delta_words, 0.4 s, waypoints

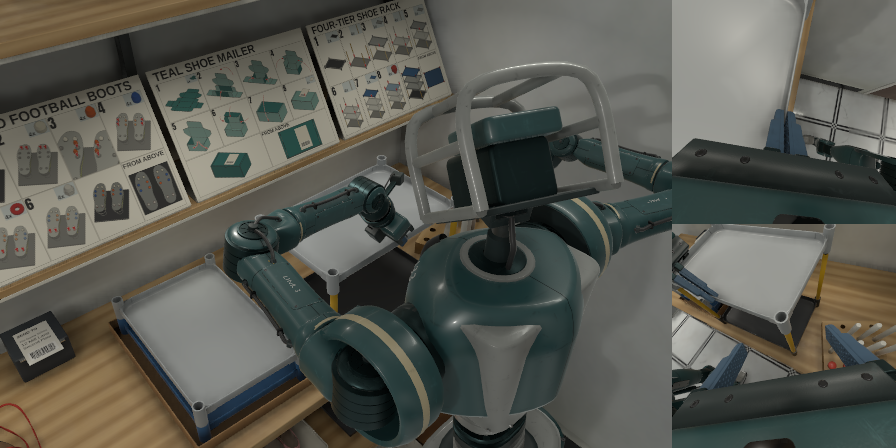R 339 800 1194, -72 67 18, 23 -1 97, 110. L 136 850 1077, 40 83 39, 66 3 -75, 3. Base. Camera 1127, 0 60 80, 100 1 0

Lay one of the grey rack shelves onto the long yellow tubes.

R right 0 L down 27 away 1 tipaway 1 tipleft 1 close 3 B500500500
